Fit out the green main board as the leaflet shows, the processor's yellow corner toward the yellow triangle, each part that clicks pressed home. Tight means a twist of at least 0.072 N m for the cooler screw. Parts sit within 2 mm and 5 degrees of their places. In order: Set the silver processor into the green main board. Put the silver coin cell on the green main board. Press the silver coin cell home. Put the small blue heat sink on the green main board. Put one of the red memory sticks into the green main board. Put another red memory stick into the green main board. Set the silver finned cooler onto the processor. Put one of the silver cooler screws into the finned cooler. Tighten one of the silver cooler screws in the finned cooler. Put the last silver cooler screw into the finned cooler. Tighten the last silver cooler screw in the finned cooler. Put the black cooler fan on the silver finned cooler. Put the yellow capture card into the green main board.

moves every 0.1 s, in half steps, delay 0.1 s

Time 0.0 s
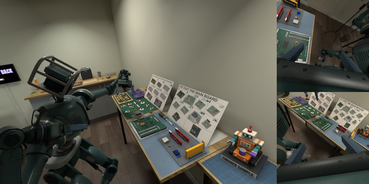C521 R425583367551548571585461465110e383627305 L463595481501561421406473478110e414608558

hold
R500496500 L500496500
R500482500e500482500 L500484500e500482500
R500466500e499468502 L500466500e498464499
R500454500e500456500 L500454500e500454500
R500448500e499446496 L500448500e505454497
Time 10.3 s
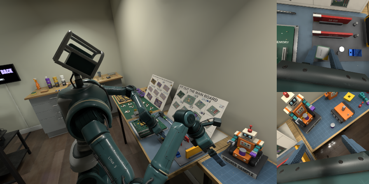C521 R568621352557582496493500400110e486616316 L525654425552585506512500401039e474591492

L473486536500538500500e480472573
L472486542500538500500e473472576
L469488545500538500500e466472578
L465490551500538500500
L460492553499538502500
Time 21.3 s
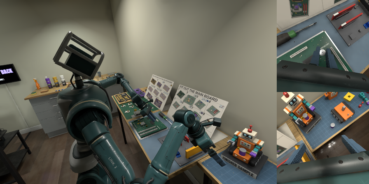C521 R568621352557582496493500400110e487616316 L513648466554581476460500408018e444572536

L465504596
L465510588
L471514575
L479522554
L490530530e477522508
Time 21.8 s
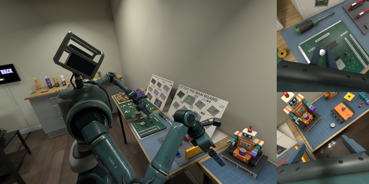C521 R568621352557582496493500400110e487616316 L505650487554581476460499408018e427571544

L494526513
L499512504
L500502500
hold
hold
L500506500
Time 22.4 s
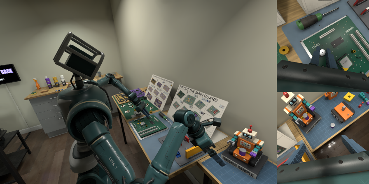C521 R568621352557582496493499400110e487617316 L504654489554581476460500408018e424574545

L500514500
L500514500
L500512500
L500510500
L500508500
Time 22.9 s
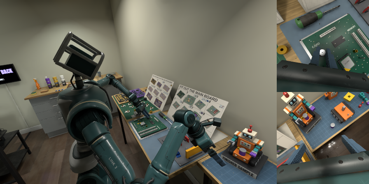C521 R568621352557582496493499400110e487617316 L504657489554581476460499408018e424576545

hold
hold
L500502500500500500510
hold
hold
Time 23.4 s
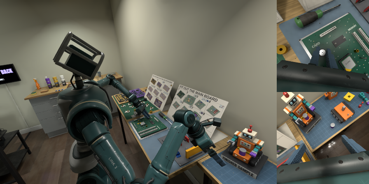C521 R568621352557582496493499400110e487617316 L504658490554581476460500408028e424577545

hold
hold
L500494500
L500488500
L500486500
L502486499
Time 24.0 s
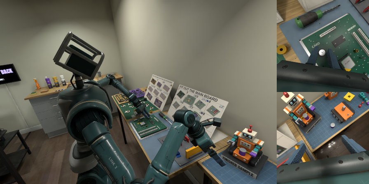C521 R568621352557582496493499400110e487617316 L504657489554581476460500408028e424576545

hold
hold
hold
L500500500500500500472
hold
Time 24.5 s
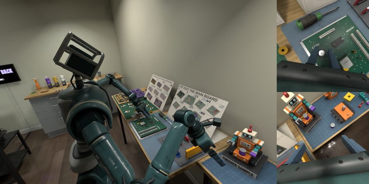C521 R568621352557582496493499400110e487617316 L504655489554581476460500408028e424575545

hold
hold
hold
hold
L499506502
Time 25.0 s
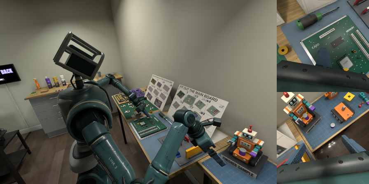C521 R568621352557582496493499400110e487617316 L504655489554581476460500408000e424575545

L499514502
L500514500
hold
hold
L500512500
L500518500
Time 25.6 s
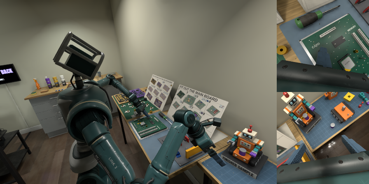C521 R568621352557582496493499400110e487617316 L504657489554581476460500408000e424577545

L498524499e509508496
L498528499
L500528500
hold
hold
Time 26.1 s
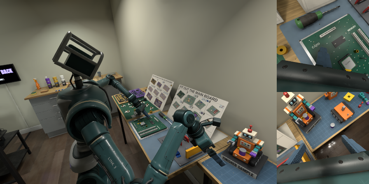C521 R568621352557582496493500400110e487616316 L504657489555580476460500409000e424577545

L500518500
L500508500
L500506500
L500504500
hold
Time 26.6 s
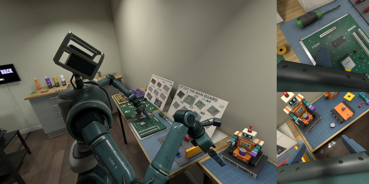C521 R568621352557582496493499400110e487617316 L504657489554581476460500408000e424577545

hold
L505486483500510500540
L512468464500518500540
L521462437499524498540e547470482
L529468417499528498532e563474474
L534474406499526498500e574480464
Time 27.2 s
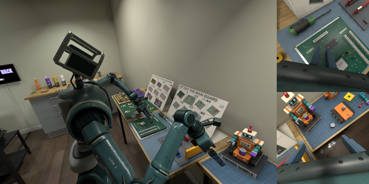C521 R568621352557582496493499400110e487616316 L507652482551580470449500414021e430572543

L533480401499524498500e576486459
L533482401499520498500e572490456
L533484401499520498500e573494447
L533488401498518499500e570496442
L535488402498518499500e564498441
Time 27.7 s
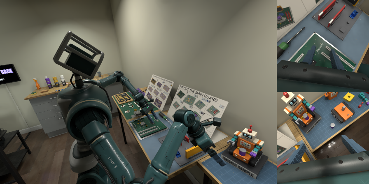C521 R568621352557582495493499400110e487616316 L517646453544579457430500428044e454568527

L535488402499518498500e562498434
L533492401497518497500e556498432
L533494401497518497500
L533494403499518498500
L533498403498520499500
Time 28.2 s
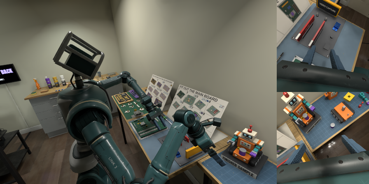C521 R568621352557582495493499400110e487616316 L525644428538577449420500440044e467569512

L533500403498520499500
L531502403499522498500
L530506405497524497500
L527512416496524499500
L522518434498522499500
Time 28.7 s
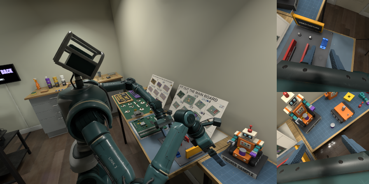C521 R568621352557582495493499400110e487616316 L534644401527576441409500458044e476580491

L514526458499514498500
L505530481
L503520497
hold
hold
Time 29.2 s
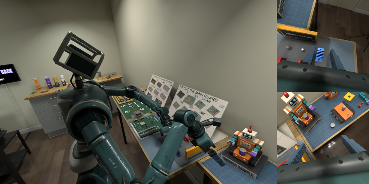C521 R568621352557582496493499400110e487616316 L537650391521575437405500468044e477590480

L500500500
R500500500500500500460 L499498502502498501500
R500500500500500500460 L498486516502486501500
R499502504500500500460 L495472534502474501500
R488512522500496500460e495492488 L488464557502466501500
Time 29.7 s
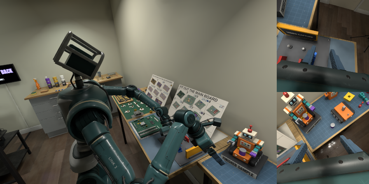C521 R568621352557582496493499400097e487616316 L537649392524576439407500463044e477587481

R477522546500492500460e495494488 L484464574501464502500
R466530563500488500465 L477466589499464502500
R462536577501486502500e499512510 L475468599499466502500
R459538582501486502500e503506511 L472468602501468502500
R457536581500486500500 L472470602501470502500
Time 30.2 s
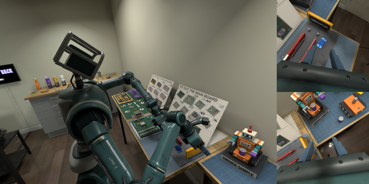C521 R562628365556583500501499400052e486617316 L532640413541577451423500436044e473565498

R457538581500486500500 L471472604501472502500e452468576
R458538584501486502500 L473474607501474502500e447472572
R459540582501486502500e508520531 L473476607501474502500e441478571
R460540578502484501500e511510522 L471476604501474502500e438482568
R465540567500482500500e505512520 L471476606501474502500e432484564
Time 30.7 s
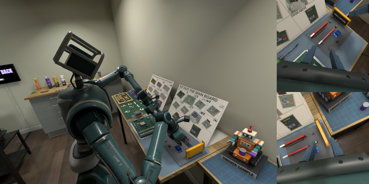C521 R549639390555583508515499401044e488623324 L523631445552578465444500417044e456555522

R471542554499484502500 L471478606501476504500e428486559
R483540533499490502500 L471480606501476504500e422484555
R492534514 L470480608501474502500e420490550
R497520503 L470480608501474502500e416498547
L468480607501474502500e413518546
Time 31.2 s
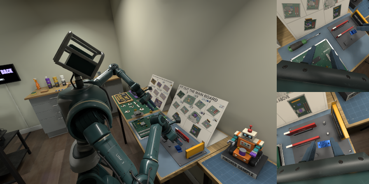C521 R544649400553584513525499403044e487626327 L516625471557579477463499407044e439552535

L468482607501474502500e412524540
L468484607501474504500e415520530
L468484607501472504500e416530527
L468486609501470502500
L468488609501468502500
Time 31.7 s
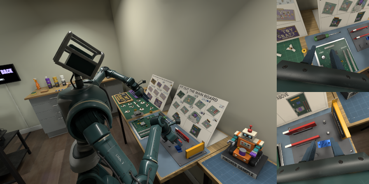C521 R544650400553584513525499403044e486627327 L506620503559580493490499401044e410559546

L469490604501464502500
L473496592501462502500
L476502579501462504500
L482508557499464504500
L488512536499466502500e507494498
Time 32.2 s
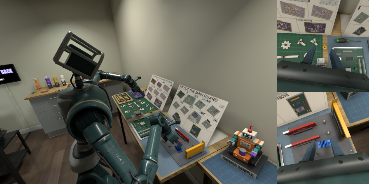C521 R544650400553584513525499403044e486627327 L499618526557582511520500402044e399564547

L495508517502478501500
L498502506502492501500
hold
hold
R502516499
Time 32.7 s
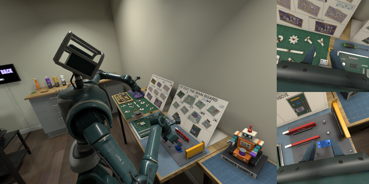C521 R544650400553584513525499403044e486627327 L498620531553582521536500407044e400563547

R505530497502502499500
R505534497
R502530499
R501528498
R500524500
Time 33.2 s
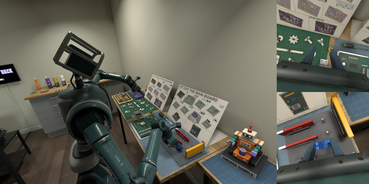C521 R545656400554583513524500403044e484628326 L498620531553582521536500407044e400563547

R500514500
hold
hold
hold
R500500500500500500460
R500500500500500500460
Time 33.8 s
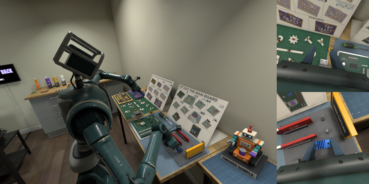C521 R545660399554583513524500403043e483629326 L498620531553582521536500407044e400563547

R500500500500500500461
hold
hold
hold
R500484500
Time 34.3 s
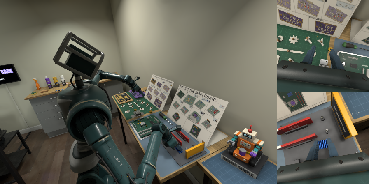C521 R545660399554583513524500403027e483629326 L498620531553582521536500407044e400563547

R500452500
R497430512
R487426534500496500500
R473438559500494500500e551482547
R463458581e564472555
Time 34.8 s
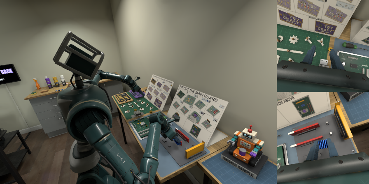C521 R543645405554583515526500403027e488627330 L498620531553582521536500407044e400563547

R460474593500496500500e565468566
R459480595499494502500e559466572
R457484594e553462577
R457486594500496500500e550458582
R457488596500494500500e545454585
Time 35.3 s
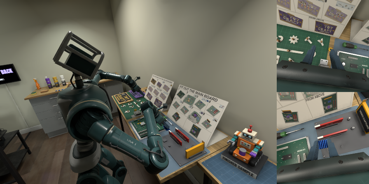C521 R532638430553583516529500404027e504618348 L498620531553582521536500407044e400563547

R457490596e538448589
R457494596502496501500e528444593
R457496596502496501500e520442593
R455500595499494502500e511440594
R456504594499494502500e501440596
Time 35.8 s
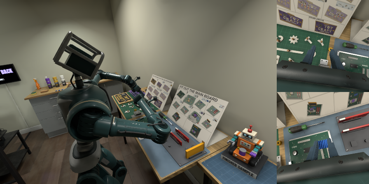C521 R519637459553583518533500406027e514600379 L498620531553582521536500407044e400563547

R463518583500494500500e486472581
R472540565e478506558
R481554540502496501500
R491556518
R497548503
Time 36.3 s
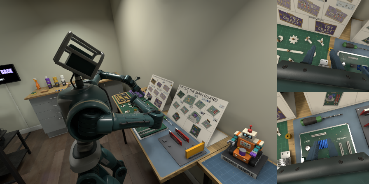C521 R513646474552583520536500407027e510599393 L498620531553582521536500407044e400563547

R501536498
R501520498
R500508500
hold
hold
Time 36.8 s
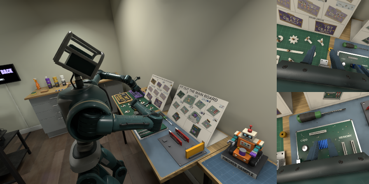C521 R513652474552583520536500407027e508603392 L498620531553582521536500407044e400563547

hold
R500506500500502500500
R500512500
R499514502
R499512502
R500512500
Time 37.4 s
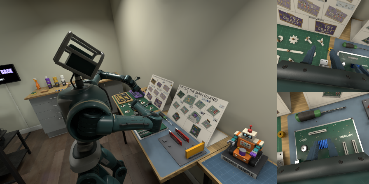C521 R513655474552583519535500406027e508604393 L498620531553582521536500407044e400563547

R500512500
hold
hold
R500508500
R500516500
R500520500
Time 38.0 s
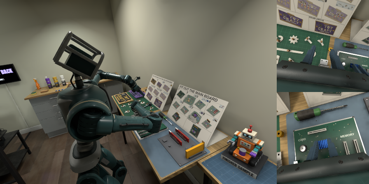C521 R513656474553583520535500406027e507605393 L498620531553582521536500407044e400563547

R500524500 L502502501
hold
R500522500
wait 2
R500514500
R500506500
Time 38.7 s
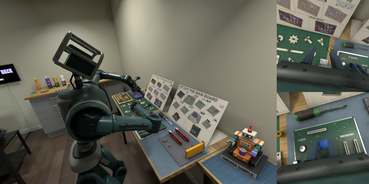C521 R513657474554582520535500406027e507605393 L498620531553582521536500407044e400563547

R500500500
R500498500
hold
hold
hold
R500498500500500500510 L500500500500500500488
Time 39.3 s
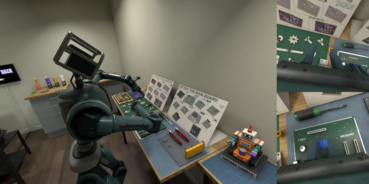C521 R513657474553583520535500406027e507605393 L498620531553582521536500407044e400563547

R500498500500500500508
hold
hold
R502488494500502500500
R506464487500504500500
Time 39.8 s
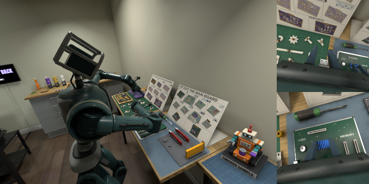C521 R513656474553583520535500406035e507605393 L498620531553582521536500407032e400563547

R517450467500508500500 L507504483500506500500
R531448440500512500500 L521510454500518500500
R539454419500512500500 L532514428500528500500
R543458412498512499500 L541514412500534500500
R543462410498512499500 L543516404500536500500e567484491
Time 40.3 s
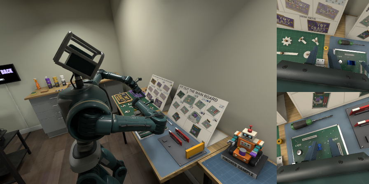C521 R518644462554583516528500404035e513600383 L502622522555582514525500403032e405562547

R544464408500510500500 L542518402498536499500e573482485
R546466407500508500500 L542516400499534498500e576484480
R546468409498508499500 L542514400501534498500
R543468410498508499500 L542514402500534500500
R544470408500508500500 L542516402498534499500
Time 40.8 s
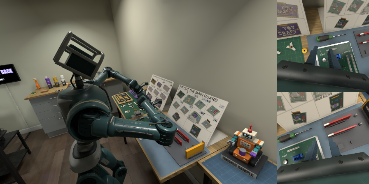C521 R530634437556582511519500402035e517594358 L513626495557582495492500400032e426558542

R544472406500508500500 L542514402499532498500e577498461
R544472408498508501500 L542514402501532498500
R544474408498508499500 L540514401500534500500
R546476407500508500500e468470414 L540514401498534499500
R546476407500510500500 L539514403498534499500
